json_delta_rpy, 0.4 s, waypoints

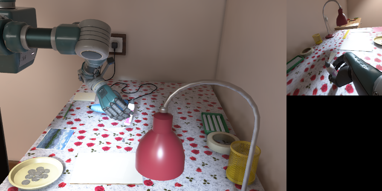R 495 -10 804, 74 12 -66, 16 -99 1, 21, tips 16 28 124, 21 63 125, 4 64 125, -13 57 121, -28 60 109. Camera 587 -990 1249, -4 93 -36, 100 6 4

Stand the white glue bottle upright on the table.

{"arm": {"position": {"x": -2.0, "y": -0.2, "z": -2.0}, "rotation": {"roll": 1.8, "pitch": -9.2, "yaw": -0.8}, "grip": 0.06, "thumb": {"thumb_x": 0.5, "thumb_y": 20.7, "thumb_z": -6.6}, "index": {"index_x": -0.7, "index_y": -12.4, "index_z": -4.1}, "middle": {"middle_x": 0.5, "middle_y": -6.3, "middle_z": -2.8}, "ring": {"ring_x": 0.1, "ring_y": -0.9, "ring_z": -0.4}, "little": {"little_x": 0.1, "little_y": 1.3, "little_z": 0.0}}}
